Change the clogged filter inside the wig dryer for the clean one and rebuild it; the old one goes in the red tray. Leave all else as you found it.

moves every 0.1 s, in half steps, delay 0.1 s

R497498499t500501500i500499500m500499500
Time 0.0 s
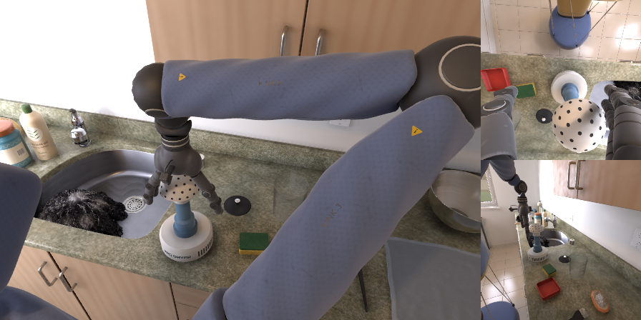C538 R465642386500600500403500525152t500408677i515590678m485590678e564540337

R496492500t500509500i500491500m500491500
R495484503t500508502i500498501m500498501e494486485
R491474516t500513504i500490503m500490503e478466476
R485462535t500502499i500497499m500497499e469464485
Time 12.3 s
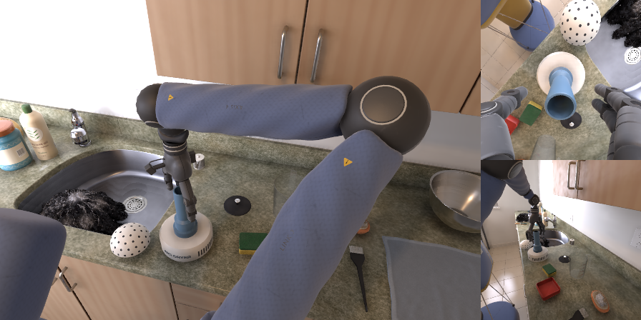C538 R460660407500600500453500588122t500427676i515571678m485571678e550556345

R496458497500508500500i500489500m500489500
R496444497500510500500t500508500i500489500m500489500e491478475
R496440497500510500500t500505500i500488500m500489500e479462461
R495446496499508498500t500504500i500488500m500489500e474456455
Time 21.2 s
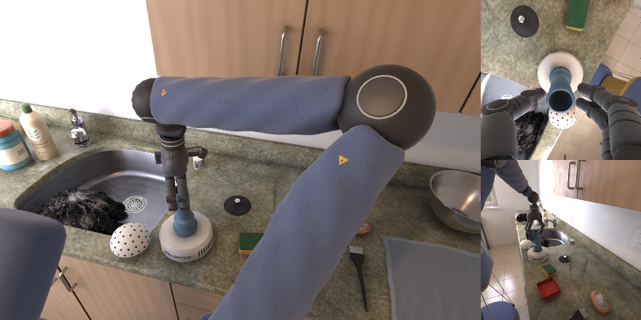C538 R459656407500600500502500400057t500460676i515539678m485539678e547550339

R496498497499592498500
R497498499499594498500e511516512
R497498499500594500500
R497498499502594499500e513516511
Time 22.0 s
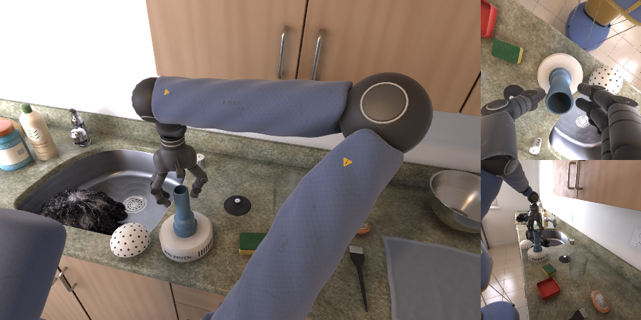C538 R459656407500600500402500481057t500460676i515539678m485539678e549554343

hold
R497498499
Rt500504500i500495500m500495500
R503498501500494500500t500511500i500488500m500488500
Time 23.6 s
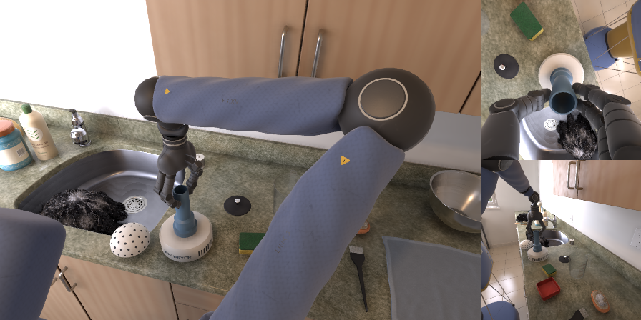C538 R460656408500600499441500419034t500472675i515529678m485529678e548551341

R497496499500406500500e492486484
R497496499500406500500
R496496497500404500500e490484485
R499496498500404500500
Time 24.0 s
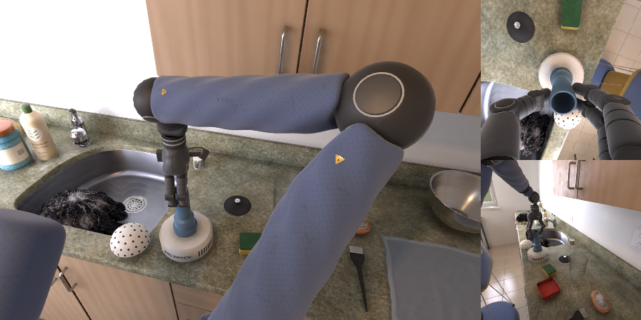C538 R459656408500600500508500400034t500472675i515529678m485529678e545548338

R499496498500404500500e492486484
R498496496501406502500
R498496496501406502500e491486482
R499496498500404500500
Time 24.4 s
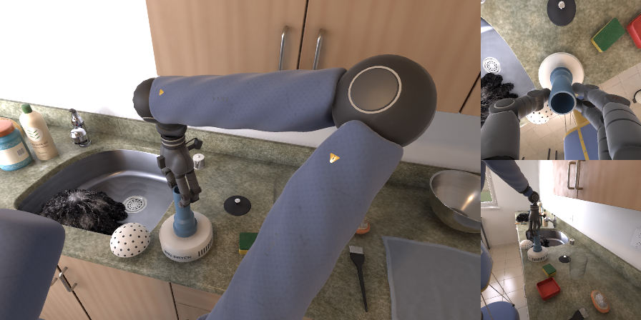C538 R459656407500600500572500430034t500471676i515528678m485528678e543545335

R499496498500402500500
R499496498500400500500e488484482
R499496498501400502500
R498496496500400500500e485484481
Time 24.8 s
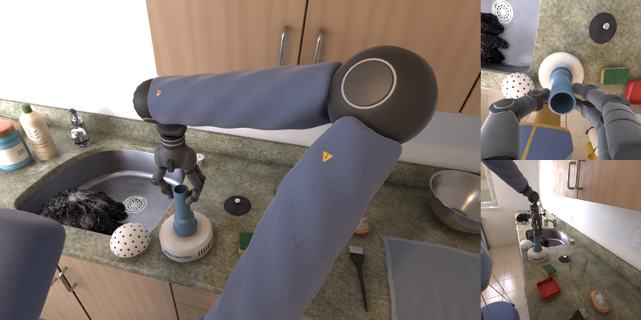C538 R459656407500600500600500496034t500471676i515528678m485528678e539541331

R499496498500402500500
R499496498500404500500e485484481
R499496498501406502500
R499496498500420500500i500489497m500489497
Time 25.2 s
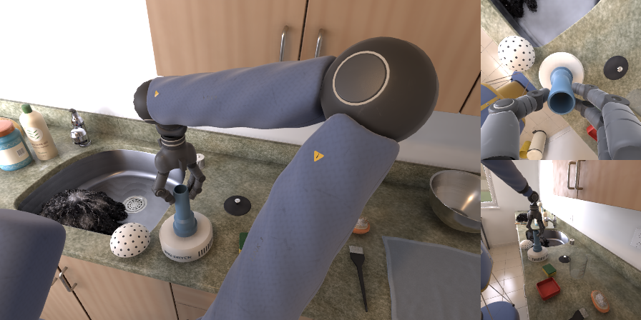C538 R459656407500600500582500557034t500470676i515527678m485527677e536538327

R499496498500456500500
hold
hold
R496498497500496500500t500515495i500490497m500491497
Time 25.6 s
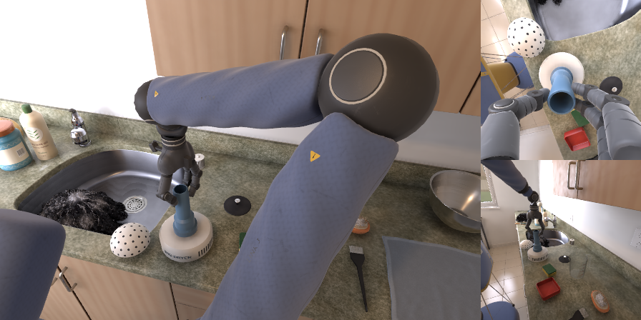C538 R459656407500600500556500583034t500470676i515527678m485527678e535537326

R495500496500492500500t500506498i500496499m500496499e508506507
Rt500499500i500501500m500501500e509506509
R495498496500502500500t500498500i500501500m500501500
R495498496500522500500t500497500i500502500m500503500
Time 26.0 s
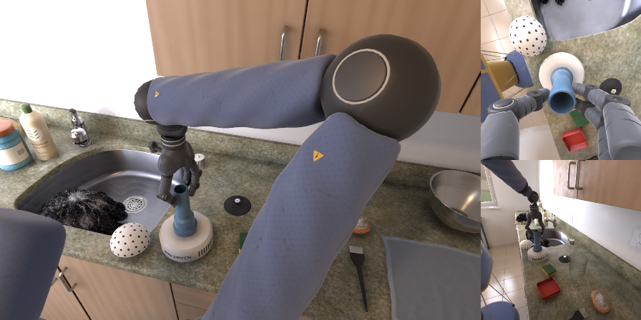C538 R459656406500600500553500585037t500469676i515529678m485529678e535537326

R496500497500544500500t500496500i500503500m500503500
R496500497499570498500t500492500i500509500m500509500
R496498497499590498500i500509500e516516517
R497496499501596497500t500495500i500506500m500506500
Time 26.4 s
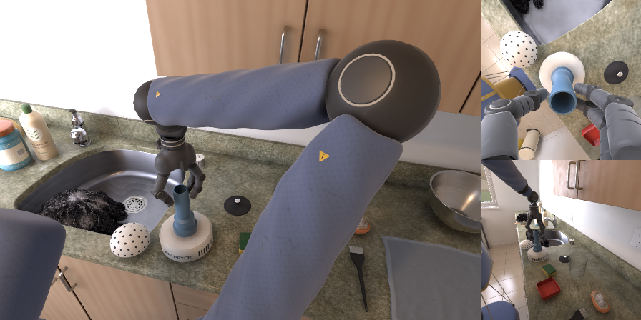C538 R459656406500600500582500557049t500463676i515535678m485535678e538539329

R497498499502598499500e517516516
R496498497500598500500t500499501
R498498496500596500500
R497498499499598498500e513516516
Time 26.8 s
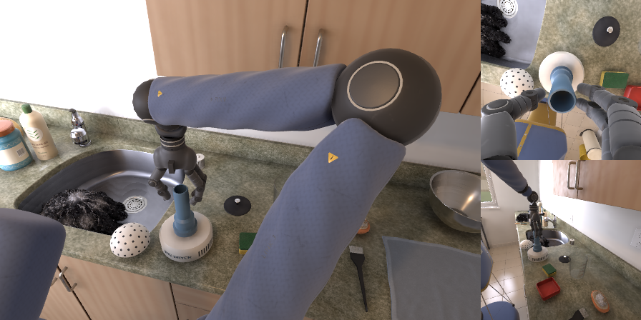C538 R459656406500600500599500487056t500460676i515539678m485539678e541542332

R497498499499598498500
R495498498499598498500e513516516
R496498497500598500500
R499498498502598499500e514516513
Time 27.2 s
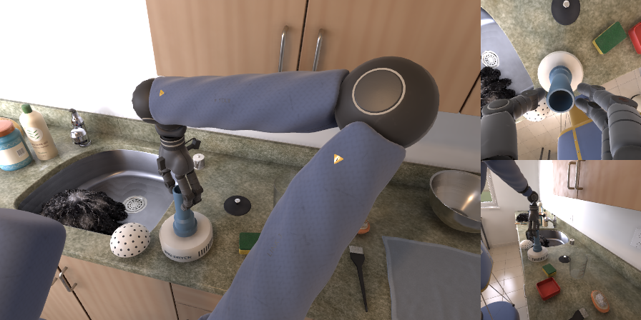C538 R459656406500600500571500429056t500460677i515539678m485539678e544546335

R499498498501598497500
R496498497499598498500e511516517
R495498498500598500500
R497498499500598500500e514516513
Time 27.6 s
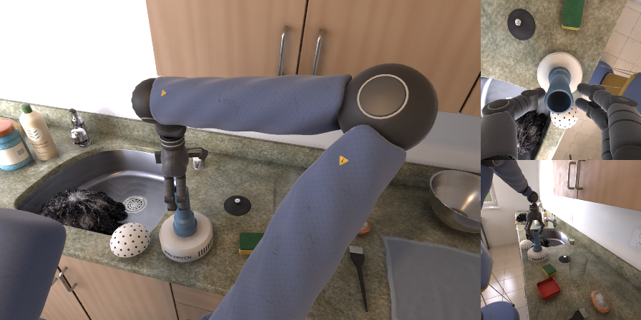C538 R459656406500600500495500400056t500460677i515539678m485539678e546549338

R499500498500596500500
R496498497499598498500e509516513
R496498497499598498500
R497498499499596498500e509514513
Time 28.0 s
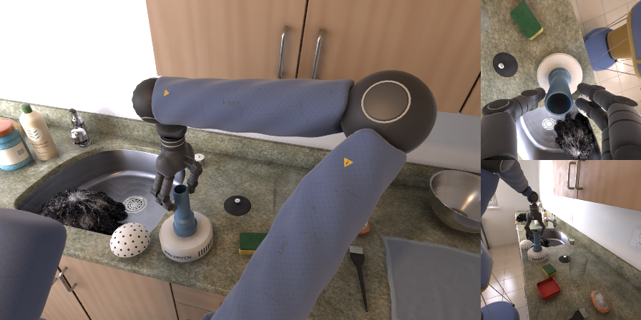C538 R459656406500600500436500423056t500460677i515539678m485539678e549552341

R497498499500594500500
R497498499500590500500e510514510
R497498499500560500500
hold
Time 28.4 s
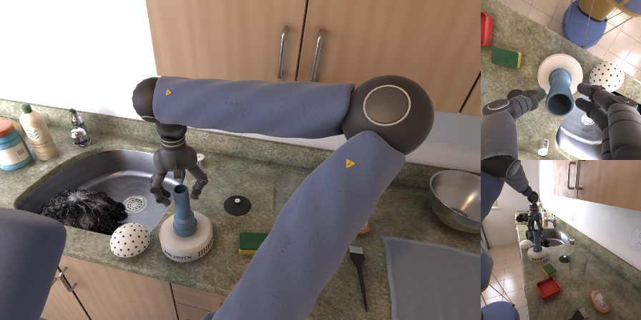C538 R459656406500600500401500484056t500460677i515539678m485539678e550555343

hold
hold
R503498501500496500500t500508500i500493500m500493500e499494494
R507498505500492500500t500513500i500488500m500488500e495488487
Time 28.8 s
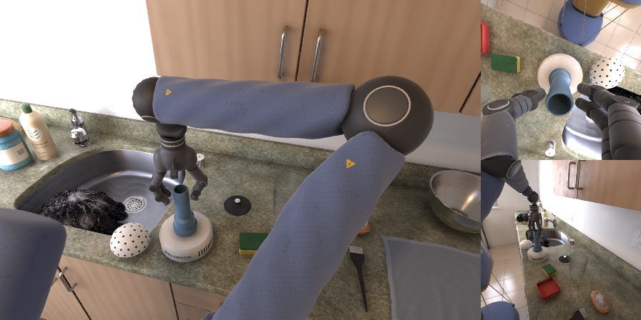C538 R459656406500600500400500494056t500460677i515539678m485539678e550555344

Rt500513500i500488500m500488500
R500498500502498499500t500512500i500488500m500488500
Rt500501500i500499500m500499500
R497498499500496500500t500511496i500491497m500492497
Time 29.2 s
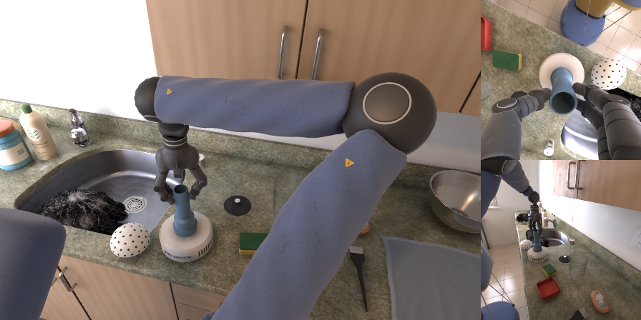C538 R460656407500600500401500490035t500472678i515530679m485529679e550553342

R497498499500478500500t500522491i500483494m500483494
R497498499500454500500t500530486i500476491m500477491
R497496499500430500500m500477492e494490492
R496496500500414500500t500529487i500475492m500476492
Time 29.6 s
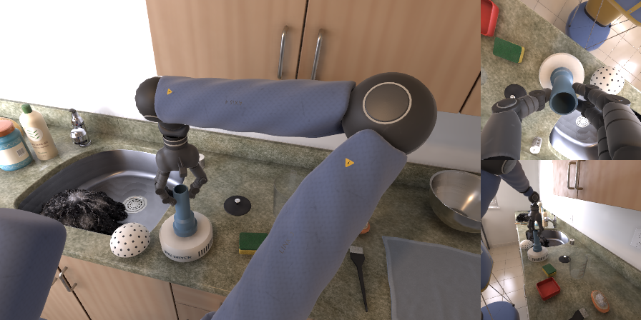C538 R460656407500600500406500466032t500474676i515529678m485528678e550553342

R496496500502408499500e489486488
R497494499502406499500
R496494497500406500500e490486485
R497496499500406500500
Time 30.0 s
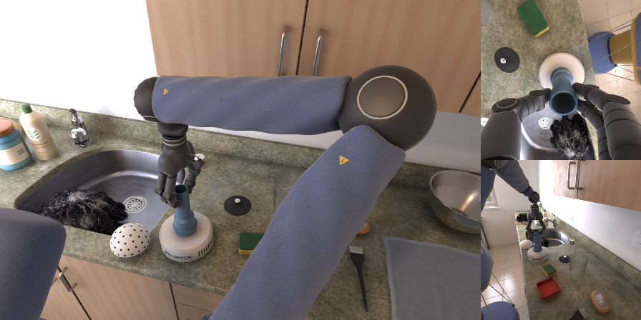C538 R460656408500600500450500414032t500474676i515529678m485528678e547550339

R498496496500406500500e492486486
R498494496500406500500
R496496497501406502500e490486485
R499496498501406502500
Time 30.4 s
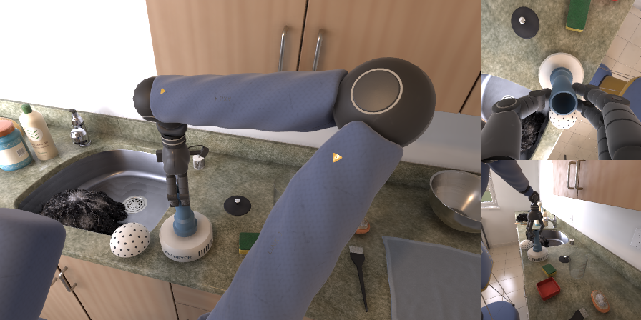C538 R459656408500600499518499402032t500474676i515529678m485528678e544546337

R501494497502404499500
R498496496500404500500e489486483
R496496497500406500500
R499494498501406502500e490484481
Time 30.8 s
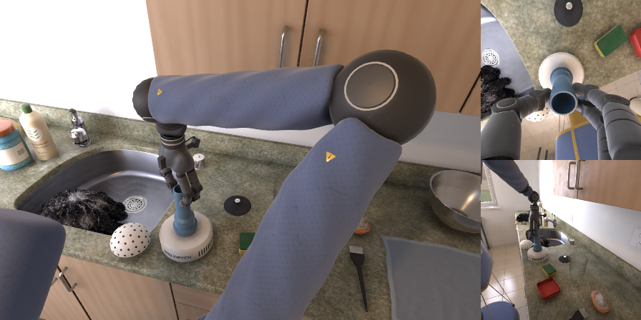C538 R459656407500600500579499438032t500474676i515528678m485528678e541543333

R499494498501406502500
R501492497500406500500
R499492498500406500500e485486481
R499492498501406502500e486484478
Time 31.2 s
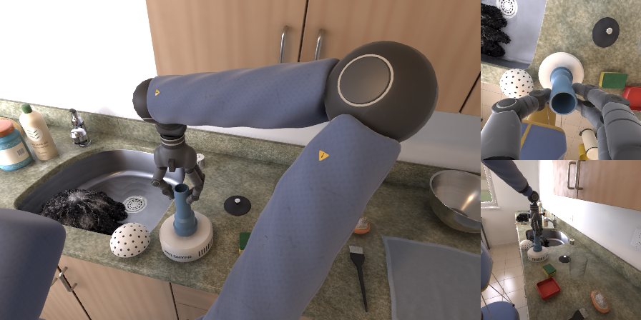C538 R459655407500600500600500496032t500474676i515528678m485528678e538540330

R498490496501406502500e489484479
R499490498501404502500e487484480
R499490498500412500500
R498496496500446500500
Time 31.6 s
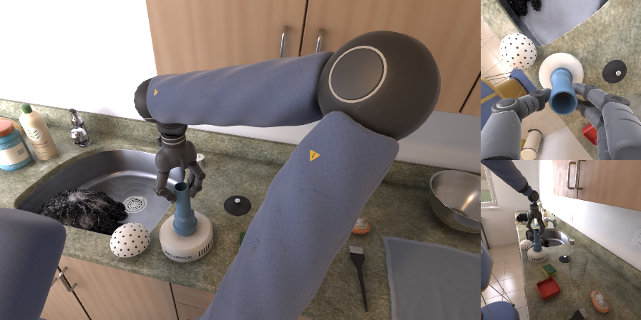C538 R459655407500600500578500562032t500474676i515529678m485528678e534536325

R496498497500480500500
hold
hold
R496484497e507504501
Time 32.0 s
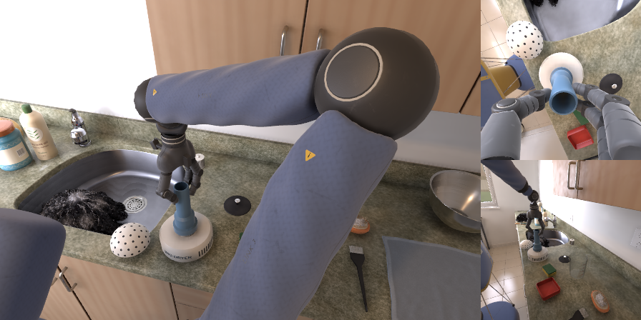C538 R459654407500600500560500580032t500474676i515529678m485528678e533535324

R496470497e513506500
R499450498e522512504
R501436497500504500500e530516505
R510442485500518500500e535518497
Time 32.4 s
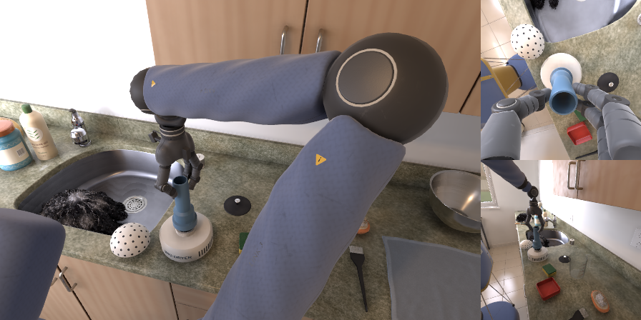C538 R459647407500600500561500579032t500474676i515529678m485528678e535536324

R523458472499538498500e548526497
R542484455499562498500e566534488
R555508446499584498500e574536474
R558528444499594498500e574538472
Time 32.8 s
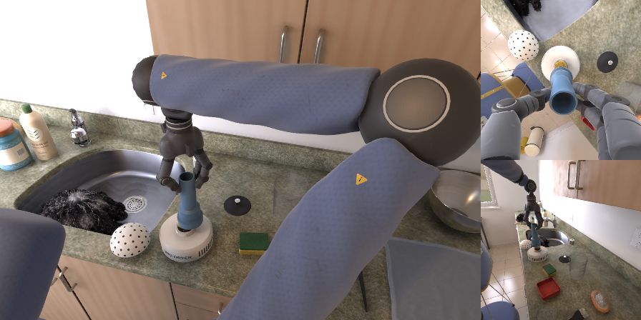C538 R467640400500600501585500553032t500474676i515529678m485528678e546541321

R553538447499596498500e569540477
R545544453499594498500e563542482
R539546459499590498500e558542485
R537550462499590498500e552542488
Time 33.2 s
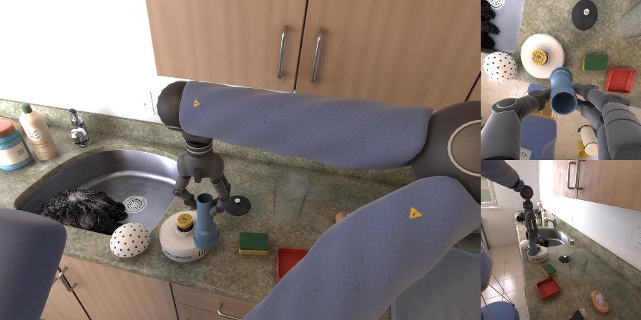C538 R479649389500600501599500484032t500474676i515529678m485528678e562550316

R532552467497590499500e549540490
R530552471499590498500e545540494
R524552473499588498500e540540499
R518554479500582500500e534538504
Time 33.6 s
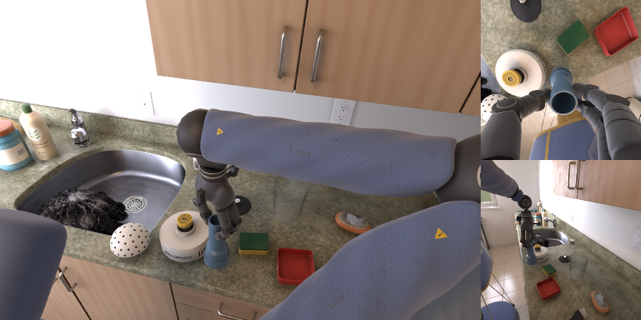C538 R486660383500600500573500431032t500474676i515529678m485528678e572558314

R511546487500562500500e526530506
R503534494500538500500e515520508
R498522496499518498500e509514509
R498512496e508512507
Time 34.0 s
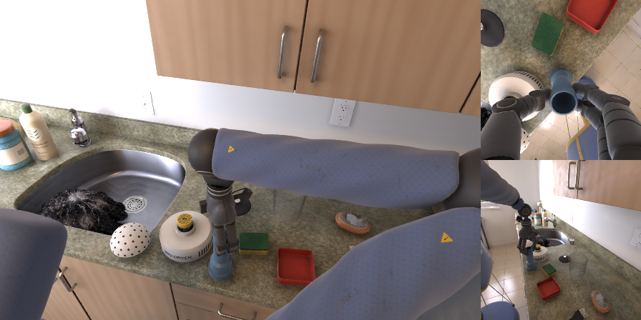C538 R489671380500600500532500405032t500474676i515529678m485528678e577564315

R497504499e508508502
Re507506496
hold
R498498496
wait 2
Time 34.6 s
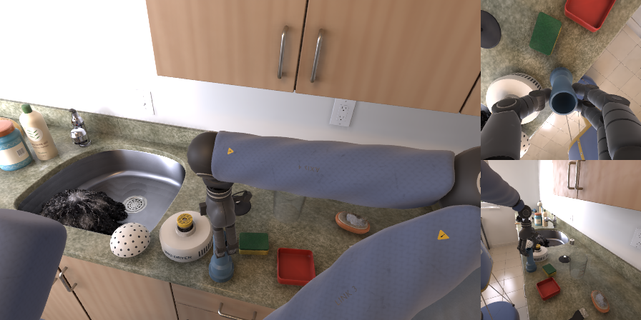C538 R489673380500600500532500405032t500474676i515529678m485528678e577565316

R497498499500504500500t500516494i500486496m500487496
R497498499500508500500t500502500i500499500m500499500
Rt500499500i500501500m500501500
R496496497t500498500i500503500m500503500
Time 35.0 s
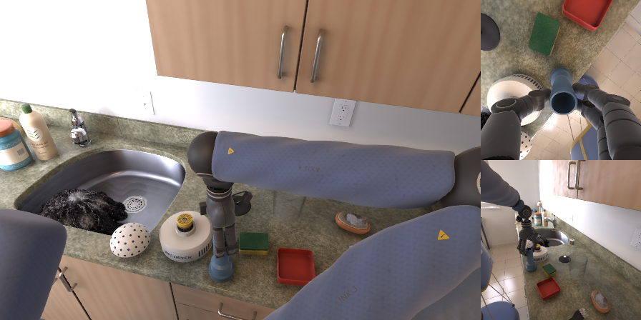C538 R489673380500600500528500404034t500472677i515530678m485529678e577565316

R496488497t500497500i500503500m500503500
R497476499500502500500t500492500i500507500m500507500
R496456500502508499500t500487500i500511500m500511500
R492444502502518499500i500508500m500508500e491482475
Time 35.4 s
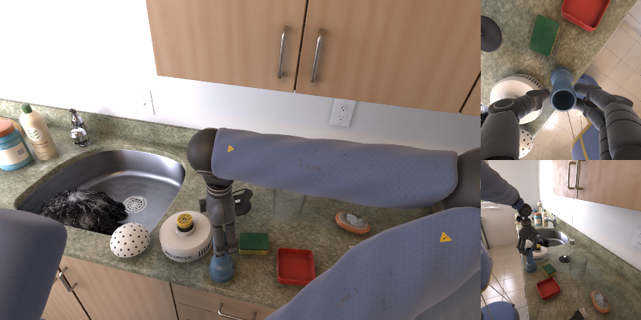C538 R489669380500600500527500404045t500466677i515535678m485534678e577564315

R482448512500548500500t500494500i500504500e484478491
R473462521500578500500e480482513
R466480530499590498500e478488530
R464492530499590498500e477494537
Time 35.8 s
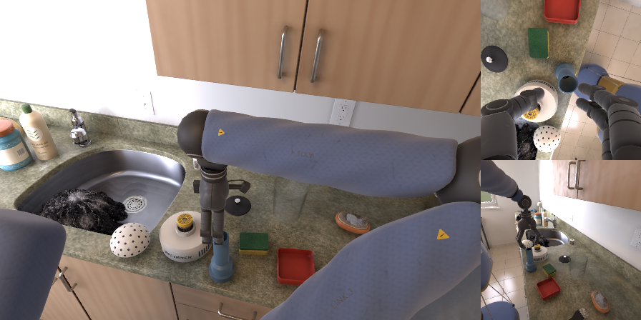C538 R486660382500600500493500400060t500458677i515541678m485540678e573559314

R461500532500590500500e478498544
R459508533500590500500e479500550
R455516535500590500500e477504555
R454522538502586499500e477510560
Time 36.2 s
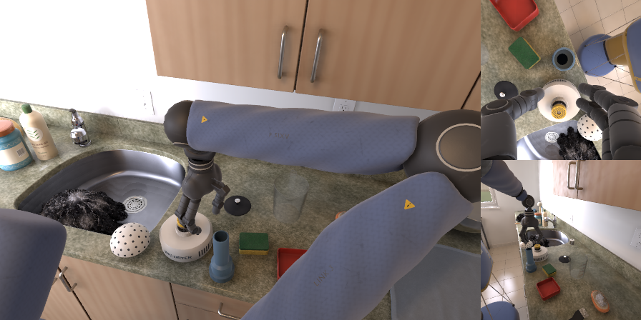C538 R477661391500600499426500433060t500458677i515541678m485540678e566557325

R452526542502586499500e476514565
R449534541502584499500e473516569
R449540541503582501500e471520570
R456538537503568501500e477522562
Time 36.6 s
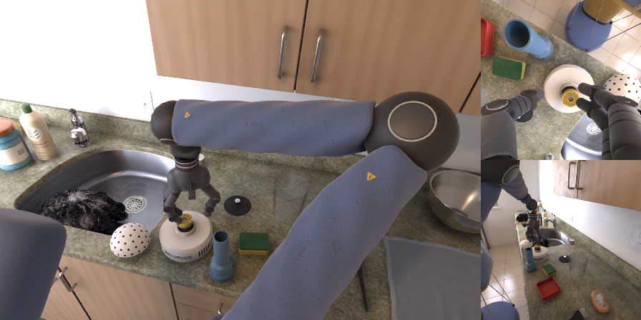C538 R468667399501600499401501484060t500458677i515541678m485540678e559559340

R465530528501550502500e482522548
R477520517501532502500
R486512508501518502500
R492504502
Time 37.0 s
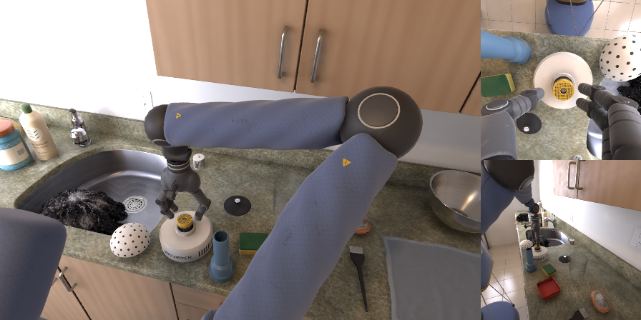C538 R461674406500600499403500524060t500458677i515541678m485540678e553562351

R496502500502502499500
hold
hold
hold
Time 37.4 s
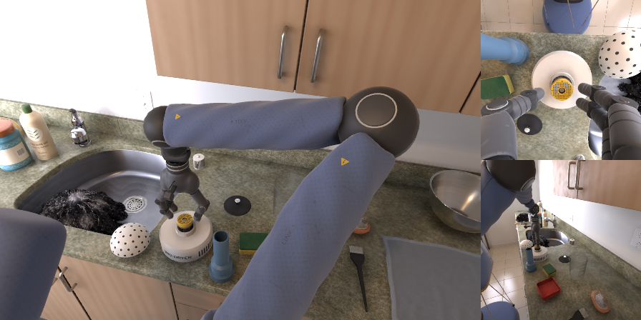C538 R460675407500600500404500527060t500458677i515541678m485540678e553563352

R500510500
R499522503
R499524503
R497520499
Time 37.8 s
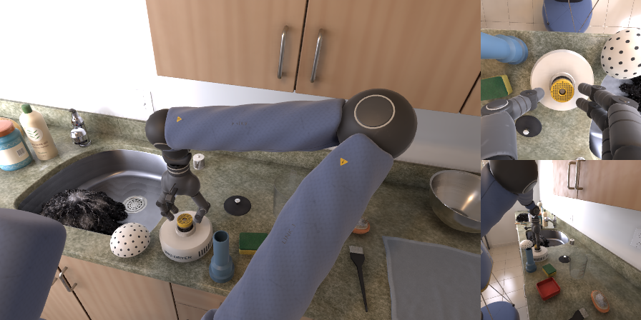C538 R460679407500600500404500527060t500458677i515541678m485540678e553564354

R496510497500500500500
hold
hold
R498498496500496500500t500504500i500495500m500496500
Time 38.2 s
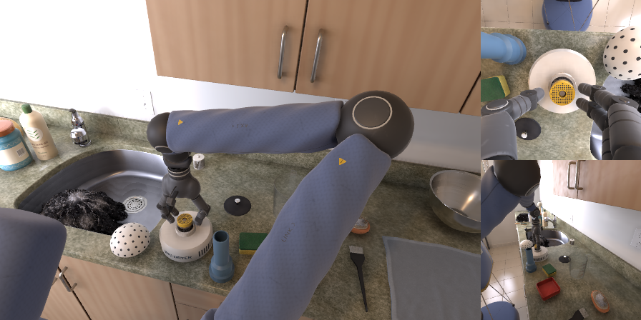C538 R460681407500600500404500527060t500458677i515541678m485540678e553566355

R498498496500492500500t500512500i500487500m500488500
R497498499500494500500t500512500m500488500
Rt500504500i500498500m500497500
Rt500504499i500497499m500497499
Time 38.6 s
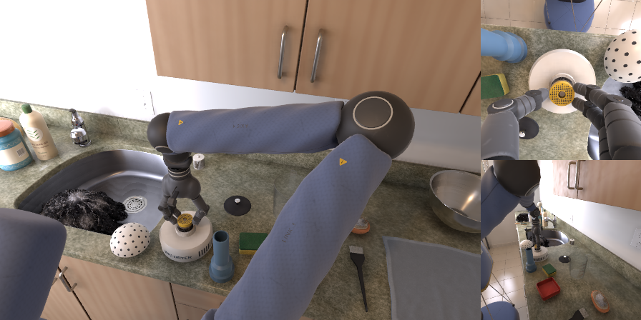C538 R460681407500600500403500523041t500467677i515531679m485531678e554566355

R496496497t500509497i500493498m500494498
R496488497t500514496i500488497m500489497
R497476495e501488486
R492468481t500513496i500488497m500489497e502484478
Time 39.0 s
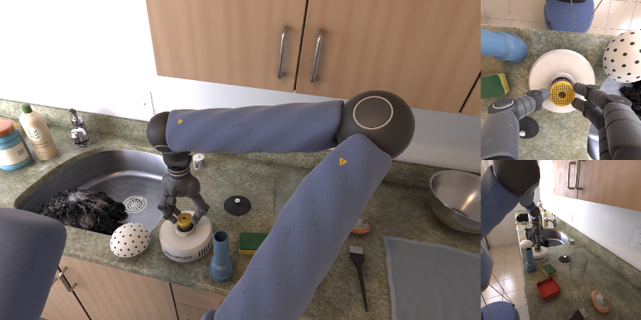C538 R460680407500600500403500523040t500469676i515531678m485531678e554566355

R488468465e506486477
R482484446500502500500e508492482
R481506435500504500500e510500490
R485532447500504500500e510514506
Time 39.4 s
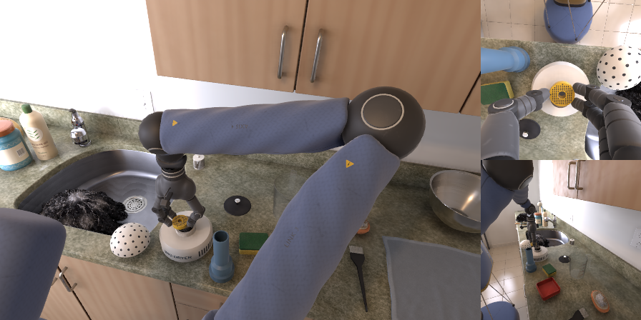C538 R457675398500600500403500525039t500469676i515530678m485530678e554562350

R491552466498504501500e507526521
R494554485
R497546495500502500500
R497530499
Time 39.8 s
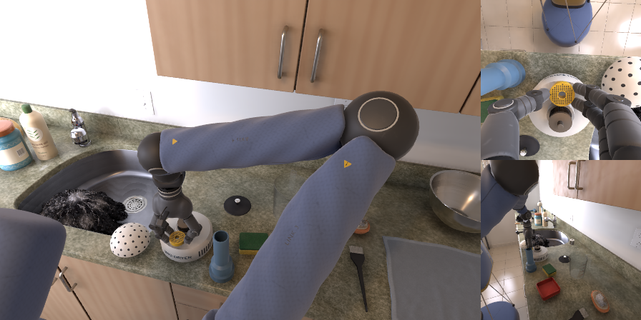C538 R456685392500600500404500527039t500469676i515530678m485530678e554565354

R496518497500500500500
hold
R499500498
hold
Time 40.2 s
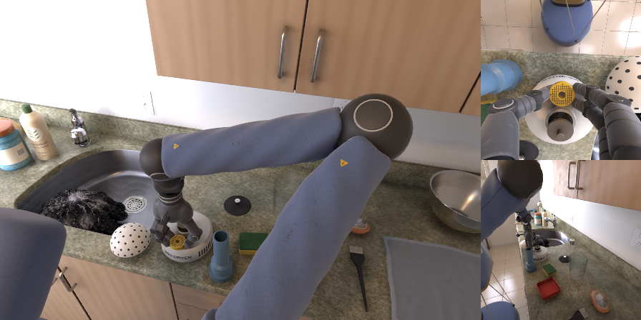C538 R456689392500600500404500527039t500469676i515530678m485530677e554568357

hold
R497496499500496500500t500510497i500492498m500492498
R496494500499492498500t500503499i500497499m500497499
Rt500499500i500501500m500501500
